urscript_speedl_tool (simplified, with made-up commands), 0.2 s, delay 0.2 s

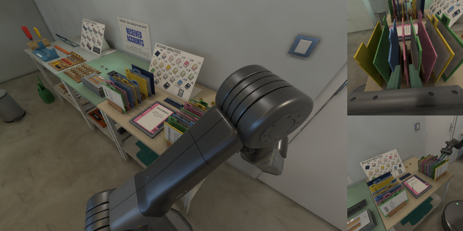R 187 544 413, -68 50 54, 63 4 77, 18. Base. Head -44 45. Camera 1462, 0 71 71, 100 0 0

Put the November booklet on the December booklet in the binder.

speedl(in_tool([0.001, 0.000, 0.055, 0.00, -0.01, -0.01]), a=5)
rq_move(255)
set_base([0.000, 0.000, 0.00])
set_head([0.00, 0.00])
